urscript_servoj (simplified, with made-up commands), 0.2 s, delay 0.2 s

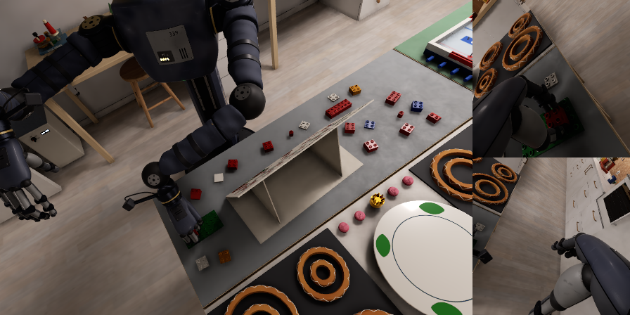R joints 85 43 -53 92 -112 92 -154, 609 -226 335, 0 0 -100, 97 25 0, 96, tips 15 -12 123, 21 106 124, 4 106 125, -13 107 122, -28 104 102. L joints 79 4 -100 68 45 -82 102, 634 1 28, 1 1 -100, -87 -49 -1, 25, tips 15 -25 124, 24 -65 125, 6 -65 125, -10 -43 56, -22 -42 51. Torso joints 666. Base. Camera 893 267 796, -55 -12 -83, 4 98 -17
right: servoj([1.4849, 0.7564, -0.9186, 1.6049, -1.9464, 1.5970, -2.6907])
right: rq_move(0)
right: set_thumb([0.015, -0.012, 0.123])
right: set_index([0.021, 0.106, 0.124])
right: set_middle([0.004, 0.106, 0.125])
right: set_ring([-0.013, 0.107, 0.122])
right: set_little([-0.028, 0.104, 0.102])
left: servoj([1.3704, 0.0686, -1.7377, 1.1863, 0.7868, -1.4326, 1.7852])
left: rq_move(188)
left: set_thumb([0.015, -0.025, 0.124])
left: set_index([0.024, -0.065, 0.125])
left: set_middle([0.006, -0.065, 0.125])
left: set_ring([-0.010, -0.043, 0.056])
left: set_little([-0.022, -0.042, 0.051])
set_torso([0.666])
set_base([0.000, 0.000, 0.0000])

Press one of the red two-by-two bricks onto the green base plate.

left: servoj([1.3702, 0.0708, -1.7370, 1.1928, 0.7861, -1.4363, 1.7872])
left: rq_move(186)
left: set_thumb([0.015, -0.023, 0.124])
left: set_index([0.023, -0.067, 0.125])
left: set_middle([0.006, -0.067, 0.125])
left: set_ring([-0.010, -0.043, 0.055])
left: set_little([-0.022, -0.042, 0.052])
set_base([0.000, 0.000, -0.0003])
